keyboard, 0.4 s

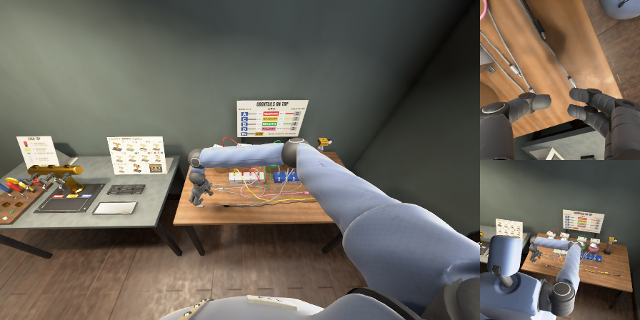R -232 849 555, -9 97 22, -57 13 -81, 27, tips 0 -26 158, 15 24 160, -15 24 160. Base. Camera 971, 0 70 72, 100 0 0

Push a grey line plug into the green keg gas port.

> a15 f38 s8 k7 q25 l7
